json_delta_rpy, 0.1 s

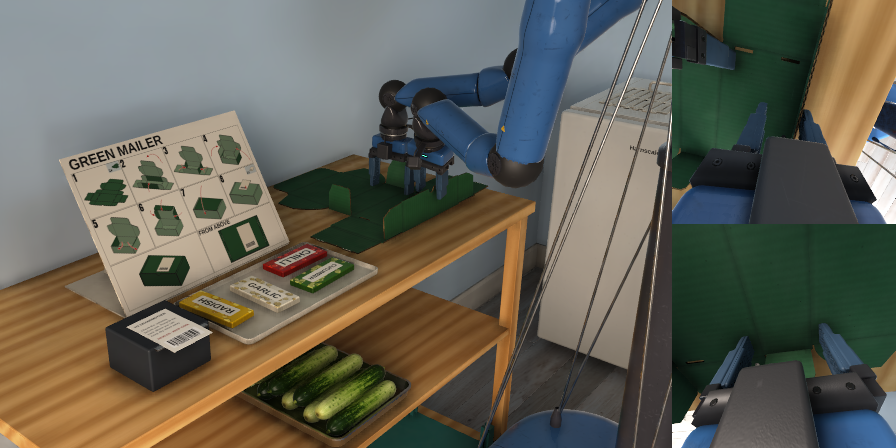R 611 -81 15, 0 0 -100, 100 3 0, 92. L 458 -23 58, 12 -28 -95, -99 -4 -11, 46. Base. Camera -524 1486 731, 59 -70 -39, -77 -64 0

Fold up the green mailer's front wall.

{"right": {"grip": 1.00}, "left": {"position": {"x": -3.9, "y": 4.5, "z": -7.6}, "rotation": {"roll": -0.7, "pitch": 0.3, "yaw": 0.0}, "grip": 0.38}}
